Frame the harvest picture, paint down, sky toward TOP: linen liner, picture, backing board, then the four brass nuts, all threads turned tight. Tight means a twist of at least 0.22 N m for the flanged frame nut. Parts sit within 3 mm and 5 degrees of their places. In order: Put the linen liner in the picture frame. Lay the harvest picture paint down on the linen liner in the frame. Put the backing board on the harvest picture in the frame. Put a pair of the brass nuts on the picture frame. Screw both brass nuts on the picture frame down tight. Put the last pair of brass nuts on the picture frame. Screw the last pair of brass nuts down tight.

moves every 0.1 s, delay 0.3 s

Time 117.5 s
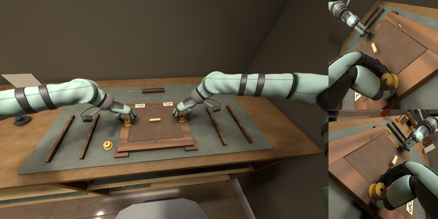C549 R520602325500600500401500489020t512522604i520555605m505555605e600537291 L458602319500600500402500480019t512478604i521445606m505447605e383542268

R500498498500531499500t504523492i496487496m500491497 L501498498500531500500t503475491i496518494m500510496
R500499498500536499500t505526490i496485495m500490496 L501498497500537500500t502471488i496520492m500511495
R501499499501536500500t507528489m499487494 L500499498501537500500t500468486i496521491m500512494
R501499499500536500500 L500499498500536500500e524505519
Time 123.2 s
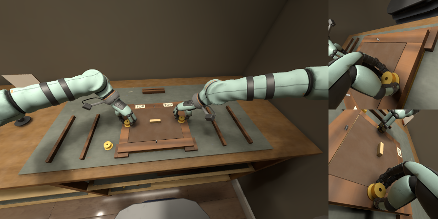C548 R520603326500600500404500527023t506520604i521557606m505555605e601530288 L458602320499600500404499529024t522479604i520440606m504446604e389548274

R500499499500497500500t503500500 L500498499
Lt497500500
Rt501501501
R501498499t501503501i500498501m500498501 L500499499500498500500t499497500i500503500m500502500
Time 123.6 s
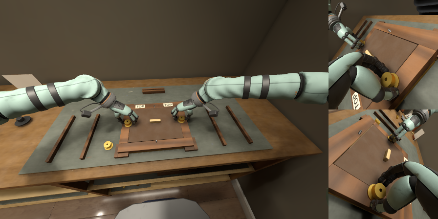C548 R520603326500600500401500510037t511514604i520564605m505565605e601533289 L458602320500600501400500501036t515485604i520436605m505436605e386545271

R501497498t500505501i500496501m500496501 L500498498499488500500t499495500i500505500m500504500
R500497497i500496500m500496500 L500498497500480500500m500504500
R500498497t500505500i500494500m500494500 L500498497500485499500t500496500i500505500m500504500
Rt500505500i500494500m500494500 L500498498500495499500t500497500i500505500m500504500
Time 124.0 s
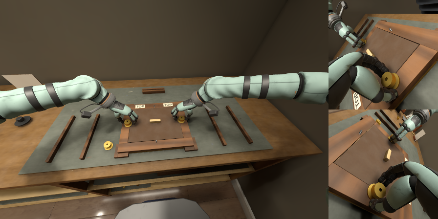C548 R520602326500600500401500510035t512516604i520563605m505564605e602533289 L458603320500600500400500498034t513484604i520438605m506437605e385544269

Rt500505500i500495500 Lt500499500i500505500m500504500
Rt501500500i500494500m500494500 Lt500502500i500505500m500504500
Rt500502499i500498499m500499499 Li499500500m500504500
Rt501514496i499493498m500494497 Lm500504500
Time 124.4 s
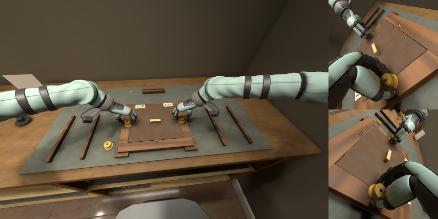C548 R520602325500600500401500510024t512520605i520557606m505557606e602533289 L458602319500600500402500481025t512480604i521443605m505442605e383543268

Rt502526491i498488496m500489495 Lt501494499i499504499m500502499
Rt504533486i497484494m499485493 Lt502482496i499511497m499507497
Ri497484494 Lt503471490i498516495m499512494
Ri497483494 L500499498500502500500t502477493i498513496m499510496
L500499498500515501500i498513496
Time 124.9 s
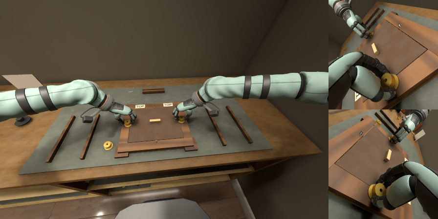C548 R520602325500600500401500510020t512522604i521555605m505555605e602533289 L458602319500600500402500481023t513480604i520444605m506445605e383543268

L500499499500529501500t503478492i498514495m500510496
L500499499500536500500t503475490i498516494m500511495
L500499498500537500500t501472489i497518494m500511495e521509520
L500499498500536500500t498471488i497519493m500512495
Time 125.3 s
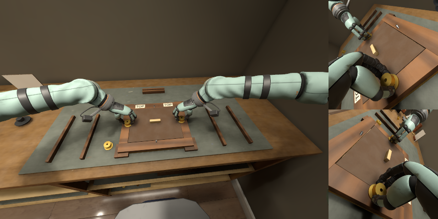C548 R520602325500600500401500510019t512523604i521554605m504555605e602533289 L458603319499600500400499496020t514478604i520445606m504447604e386546271

L500498498500533500500t495472488m501510495
L500498497500521500500i497520493
Lt489472488m501508496
hold
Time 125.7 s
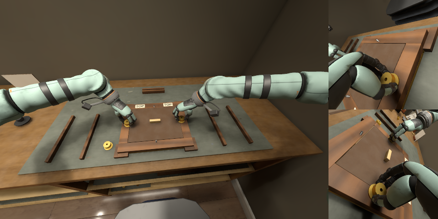C548 R520602325500600499401500510019t512523604i521554605m504555605e602533288 L458602319500600500412500548017t522477604i520444606m504450604e394549278

Lt486472488i499520492m501507497
Rt503524492i497487496m501489496 Lt491477492i499516495m501506498
Rt501508498i499496499m500496499 L499499497500499501500t495493498i500505498m501502499
Rt500499500i500501500m500501500 L498499497500497501500t500501500i499499500m500499500
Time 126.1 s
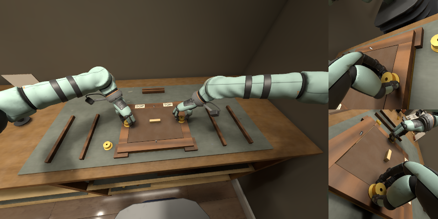C548 R520602325500600500401500510019t512523604i521554605m504555605e602533288 L458602319500600500419500558016t524476604i519444606m504451603e395549279

Rt500499500i500501500 L498498497500494500500i499499500m500498500
Rt500499500i500502500m499502500 L498498497500491500500t499502500i499498500m500498500
Rt500498500i500502500m499502500 L498499497501486500500t499502500i499498500m500497500
Rt500495500i500506500m500506500 L499499498501479500500t498505500i500494500m500494500
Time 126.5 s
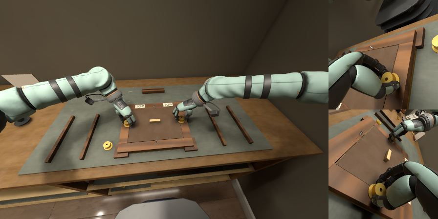C549 R520602325500600500401500510023t512521604i522556606m504556605e601533288 L458602319500600500416500554020t525478604i519443606m503450604e394549278

Rt500493500i499507500m501507500 L499499499500468501500t494507501i501494500m501489501e483492485
Rt500495500m502505500 L499499500500462500500t492505501m501488501
Ri499502500 L499498500500474499500t492503501i502498500m502493501
Rt501500500 L500498499500490499500t494501500m501498500
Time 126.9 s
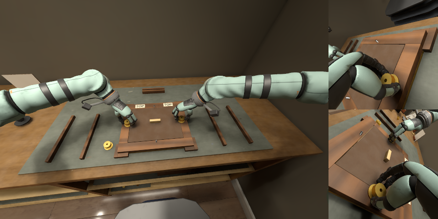C548 R520602325500600500401500510032t512517604i522561606m504561605e602533289 L458602319499600500403499525030t522482604i518438606m504442604e389547274

L500499499t496500500
hold
Rt500503500i499496500m500497500 L500498499500497500500t499496500i500505499m500502500
Rt500505500i499494500m500495500 L500498499500481500500t499495500i500507499m500504500
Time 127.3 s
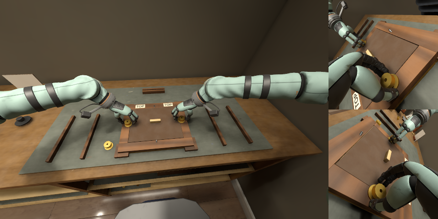C548 R520602325500600500401500510036t513515604i521564606m505563605e602533289 L458603319500600500400500501037t514485605i520436606m505436605e385545270

R500498498501500500500t500505500i500493500m500495500 L499499499500467501500t499495500m500504501
Rt500505500i500493500m500495500 L499498498500475500500t500495500i500505500m500504500e495486493
R500498499t500504500i500493500m500495500 Lt500496500i500504500m500505500
Rt500499500i500493499m500495500 Lt500495500i500499500m500506500
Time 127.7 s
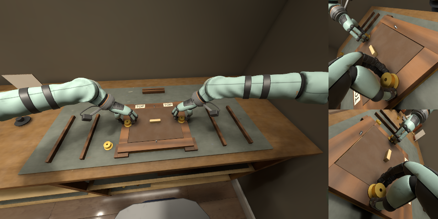C548 R520602325500600500401500510028t513519604i520558606m505559605e602533289 L458603319499600500403499475028t513481605i520442605m505439605e383542267

Rt500499500i500498499m500495500 L501499500500500500500t500501500
Rt500508498i499494498m500497499 L501499499m500505500
Rt502523493i498489496m500493496 Lt501492498i499504499m500503498
Rt503532488i497484495m499488494 Lt502477493i499511497m500508496
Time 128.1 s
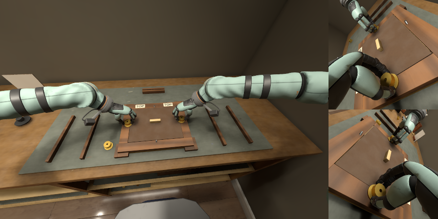C548 R520602325500600500401500510023t513519605i521554606m505555606e602533289 L458602319500600500406500467024t513479605i520442605m505444606e383540267

Rt502525491i497486495m499490495 Lt503468487i498516495m500513493
Ri497485495 Lt503473490i499512497m500511495
Rt504527490i497484494m500488495 L501498499500503500500t504471489i498514496m499512495
Rt504530487i497482493m500487494 L501498499500515500500t505469487i498516495m499514494
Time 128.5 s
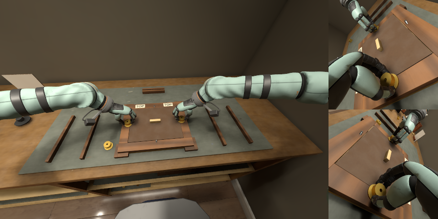C548 R520602325500600500401500510019t512522604i521554606m505554605e602533289 L458603319500600500406500467020t512477604i520444605m505446604e383540267

Rt505533485i497481492m500486493 L501498498500529500500t505468485
L502498498500536500500t505468485i497517494
L502498497500538500500
L502498496500537500500t500469485i497519493
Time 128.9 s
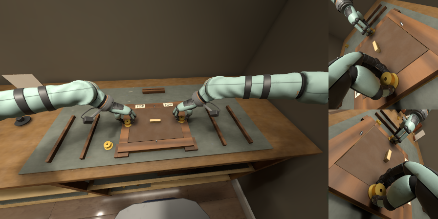C548 R520602325500600500401500510019t512522604i520554606m505554605e602533289 L458602319499600500402500482019t513476604i520444605m505447604e383542268

L502498495500534500500t496469485m500510495e522506519
L501498495500522500500e515502512
Lt492469485e507501505
Lt490469486i500519493m501509496
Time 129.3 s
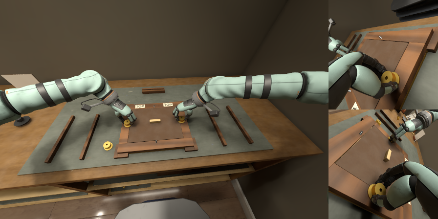C548 R520602325500600500401500510019t513522604i522554605m505554604e602533288 L458602319500600500408500540017t522476604i518443605m504449604e392548276

hold
Rt503525491i496485495m499489496 Lt495476490i500514495m501507497
Rt501509498i499495499m500496499 L500498497500499500500t496491498i498505499m500502499
Rt500499500i500501500m500501500 L499498497500497500500t500501500i498499500m499500500
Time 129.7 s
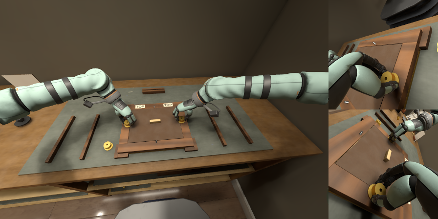C548 R520602325500600500401500510019t513522604i522553605m505554604e602533288 L458603319500600500411500546017t522476604i520443605m504450604e393548277

Rt500499500 L499498497500495500500i498498500m500499500
Rt500498500i500501500m500502500 L500498497500492500500t500501500i499498500m500498500
Rt500498500i500502500 L500499497500487500500t500501500i499498500m500497500
Rt500495500i500507500m500506500 L499499498500481500500t498506500i500494500m500493500
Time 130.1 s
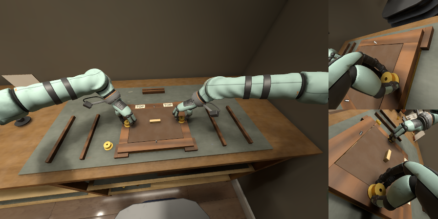C548 R520602325500600500401500510022t513521604i522555606m505556605e602533288 L458603319500600500409500542019t523477604i518442605m503449604e392548277

Rt500494500i500510499m500508500 L499498499500476500500t494508500i501494500m501489501
Rt500496500i499507499m500506500 L499498499500476500500t492507500i502496500m502489501
Ri498503499 L500498499500485499500t493503500i502500500m502494501
Lt495500500
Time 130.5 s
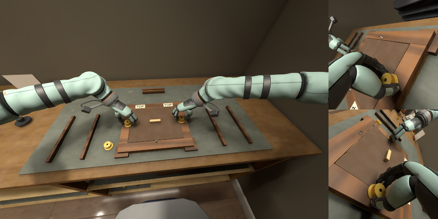C548 R520602325500600500401500510029t513517604i522559606m505559605e602533289 L458603319499600500402499520028t522481604i518438605m503444604e389547274

Ri499499500 L500499499i501501500
Lm500501500
hold
Rt500501500
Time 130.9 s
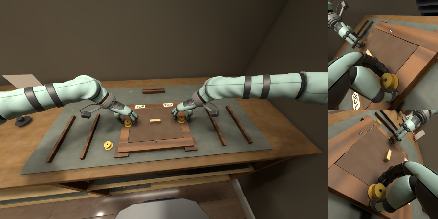C548 R520602325500600500401500510037t513514604i520564605m505564605e602533289 L458603319500600500400500502037t514485604i520437605m505436605e385546270

R500498498
L500498498
hold
L500498499
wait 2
Rt500505500i500496500m500495500 L500498499501499501500t499495500i500505500m500505500
hold
Ri500496500m500495500 L500498499500500500500i500505500m500505500
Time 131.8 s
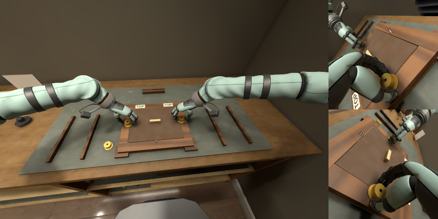C548 R520602325500600500401500510036t513515604i520564605m505564605e602533289 L458602319500600500400500502036t513485604i520437605m505437605e385546270

Rt500504500i500496500m500495500 L500498499t500496500i500505500m500505500
Rt500504500i500496500m500495500 Lt500496500i500505500m500505500
Rt500499500i500496500m500495500 Lt500496500i500503500m500505500
Ri500496500m500499500 L500498499500497500500t500501500i500499500m500503500
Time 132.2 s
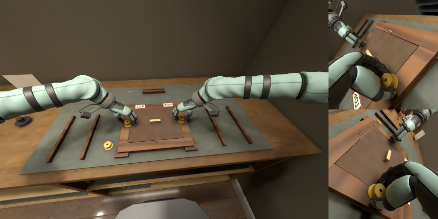C548 R520602325500600500401500510027t513519604i520560605m505559605e602533289 L458602319500600500400500501027t512481604i520442605m505442605e385545270

Rt500503499i500501500m500499499 L500499499500493500500t501495499i499503499m500502499e499495499
Rt501509498i499498499m500497498 L500499499500487500500t501490497i499506498m500504498
Rt501514497i499496499m500494498 L500498499500481500500t501492498i499505499m500503498
Rt501510498m500495499 L499498499500473500500t501491498i499505499
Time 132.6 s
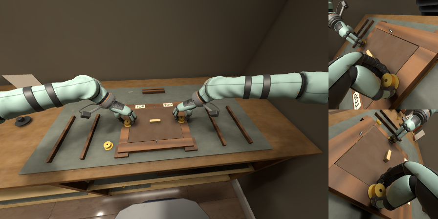C548 R520602325500600500401500510024t513519605i520556605m505556606e602533289 L458602319500600500400500498024t512480605i520443606m505445606e385544270

R500498498 L499499499500466500500t503491498
L499499498501464500500t504491498i499505499m500504499
Rm499494498 L500498498501465500500t505490498i499506499m500505499
L500498498500471500500t507489498i499508498
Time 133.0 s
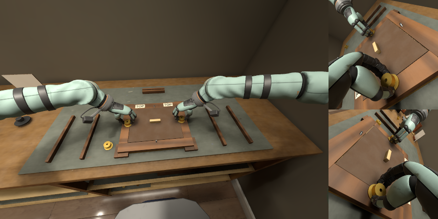C548 R520602325500600500401500510022t513522604i520556605m506556605e602533289 L458602319499600500404499471022t511478604i520444605m505445605e383540267

L501498498500479500500t508488497m500505498
L501498498500488500500
hold
Lt509489497
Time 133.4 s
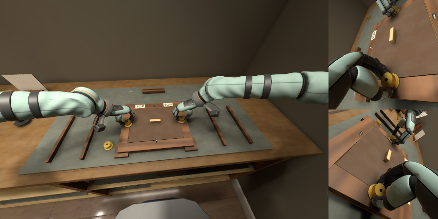C548 R520602325500600500401500510022t513521604i520556605m505555605e602533288 L458602319500600500432500426020t509477604i521444605m505446605e382534265

hold
Lt507491498i498506498
L501498498500502500500t502497500i499502500m500501500
L501498498500504500500t500501500i500499500m500499500
L501498498500507501500t500501500i500499500m500499500
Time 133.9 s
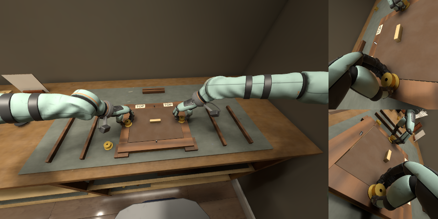C548 R520602325500600500401500510022t512521604i520556605m505555605e602533288 L458602319500600500437500422019t509477604i521444605m506446605e382534265

L501498498500512501500t500502500i500498500m500498500
L500499498500522500500t500502500i500498500m500498500
L500499499500533500500t501506500i500494500m500494500
R500498499 L500499500500542501500t503505500m500493499
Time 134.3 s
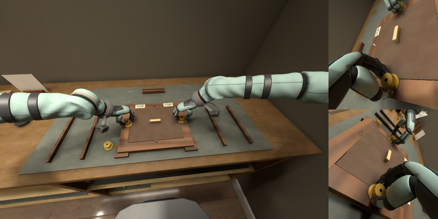C548 R520602325500600500401500510022t512521604i520556605m505555605e602533288 L458602319500600500433500426023t508479604i521443606m505444605e382534265

Rt501510498 L501498500500547500500m500494500
L502498498500533498500t503502501i499499500m500498500
L502498498500513498500
Rt500510498
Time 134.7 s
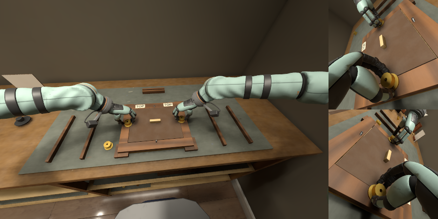C548 R520602325500600500401500510022t512521604i520556605m505555605e602533289 L458602319498600500404498472034t510484604i521437606m506438605e384540268

Lt501500500
Rt501512497i499495499 Lt501496500i500503500m500502500
Rt502520494i499491497m500490496 Lt501493500i500506500m500505500
Rt503526490i499488496m500487494 L500498499501500501500t500494500
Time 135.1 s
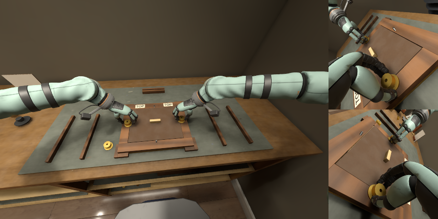C548 R520602325500600500401500510021t512521604i520556605m505555605e602533289 L458602319500600500400500493036t512485605i520437606m506437605e385542269

Lt500495500i500506500m500505500
Rt503525491 L500498499500500500500t500500499i500506500m500505500
Rt502523492m500488495 Li500502499m500505500
Li500501499m500505500
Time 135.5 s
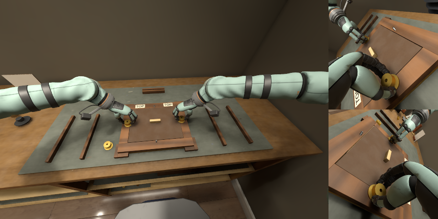C548 R520602325500600500401500510020t512523604i520555605m505555605e602533289 L458602319500600501400500492025t513480605i520442606m505442605e384542269

Lt500499500i500503499m499500500
Lt501487497i499509498m500504498
Lt502477494i498514497m499509496
Lt502476492i498514496m500510495
Li498515495m500510495
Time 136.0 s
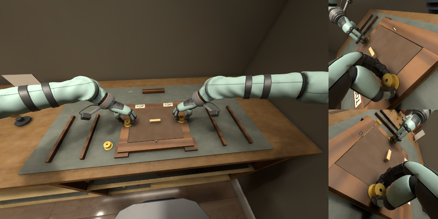C548 R520602325500600500401500510020t512522604i521555605m506555605e602533288 L458602319500600500400500493023t513480604i520444605m505445605e384542269

Lt503476492i498516495m500511496
Lm499511496
Lt503475491
Lt503474490m499511495
Lm500511495
Lt504473489i496516494
Rt503523492 Lm500512494
Lt504472489i496517494
L500499499500499500500m500513494
L500499499500487500500t504471488i496518493
L499499499500473501500t504470487e495484492
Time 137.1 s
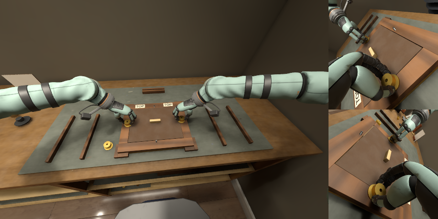C548 R520602325500600500401500510020t512522604i521555605m506555605e602533289 L458602319500600500400500493019t512478604i521445606m505447605e384542269

L499499498500466501500
L499499498501464500500t508469487i497519493m498515493
Rt504525491i498488496m499487495 L499499498501464500500t510470487
Rt504526490m499486494 L499498498500466500500
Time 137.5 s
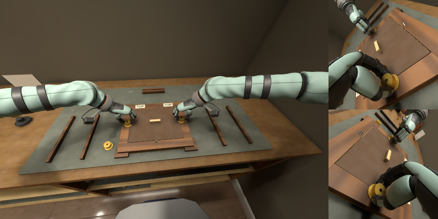C548 R520602325500600500401500510020t512522604i521555605m506555605e602533289 L458602319499600500406499467019t509477604i520446606m506446605e383539268

Rt504528489i497487496 L499498499500477499500t516471488
Rt504523492i497489497m500488495 Lt518472488i495519492m500515493
Rt504525491i497488496m499487495 Lt518473488i495520492m500511495
Rt504528489i498487495m499486494
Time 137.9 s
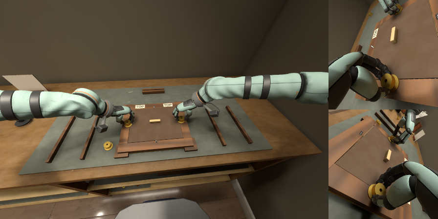C548 R520602325500600500401500510019t513523604i521555605m505555605e602533288 L458602319500600500435500424013t503473602i522447606m504450604e383532265

Rt503524491i498488496m499488495 Lt513477491i496517493m500508496
Rt501510498i499496499m501496499 L501498496500501501500t506491498i500507498m501503499
Rt500499500i500501500m501501500 L501498496500503501500t500501500i501500500m500499500
Rt500499500i500502500m501502500 L501498496500506501500i501499500m500499500
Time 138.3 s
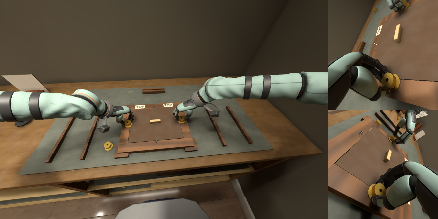C548 R520602325500600500400500510019t512522604i520555605m505554605e602533288 L458602319500600500436500423013t504473603i520446606m504450604e383532265

Rt500498500i500502500m500502500 L501498496500509500500t500502500i500499500m500499500
Rt500498500i500502500m500502500 L501498497500511500500t501502500i500499499m500499499
Rt500495500i500505500m500505500 L501499498500512500500t502505500i500496499m500496499
Rt500491499i500509500m500510499 L501499498500509500500t506512501i500490499m501488500
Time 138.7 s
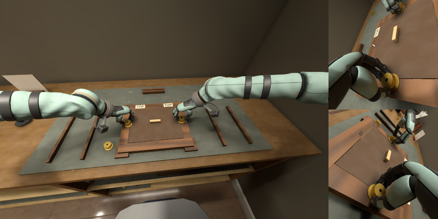C548 R520602325500600500401500510025t512520605i520557605m506557605e602533289 L458602319500600501430500429018t503475603i522443606m504447604e383532265

Rt500493500m500508500 Lt507511501i498489499m501484500
L501498499t506508501i498493500m502488501
Rt501499500m500502500 Lt504504501i499498500m501496501
Lm501501501
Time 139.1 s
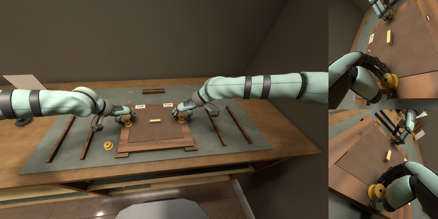C548 R520602325500600500401500510039t512513604i520565605m506565605e602533289 L458602319500600501422500438036t508484603i522435605m504436604e383532266

Li500501500
R500498499 Lt501500500
R500497498e499500502 L500498498m500501500e501500501
Re500503502 L500497498e499502500
R500498499e502508502 Le498508501
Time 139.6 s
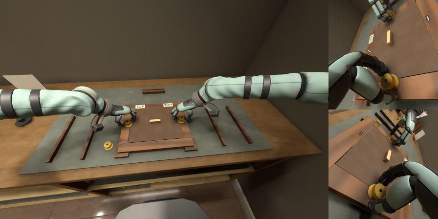C548 R520602325500600500401500510042t513512604i520567605m506567605e602533289 L458602319500600501422500438043t512488604i520433605m505433605e383532266

R500496500e503509501 L500496500e497509501
Re503513502 Le496514502
Re503511502 Le497512501
R500499498e503513502 L500499498e498512501
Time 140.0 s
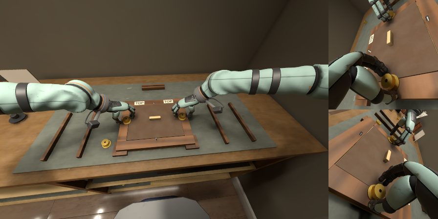C550 R520596322500600500401500510042t513512604i520567605m506567605e603527286 L458596316500600500422500438043t512488604i520433605m505433605e383526262

Re503514502 Le497513501
R500499499e502513503 L500499499e498514502
Re501509502 L501499499e499509502
R500498498 Le501505503
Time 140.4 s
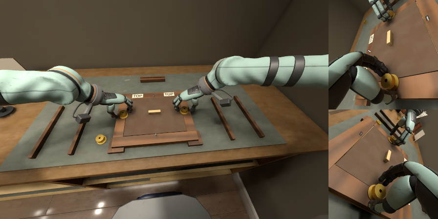C552 R521586316500600500401500510042t513512604i520567605m506567605e605523281 L459586310500600501422500438043t512488604i520433605m505433605e382522257

L500498498
hold
L500500499
hold
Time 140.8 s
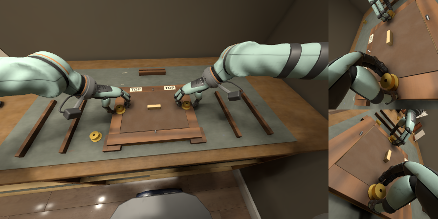C554 R521580313500600501401500510042t513512604i520567605m506567605e607520277 L459580307500600501421500438043t512488604i520433605m505433605e381519253

hold
R501492500 L500497499
R502481501500501500500 L500492499
R511477512501507502500 L499487497
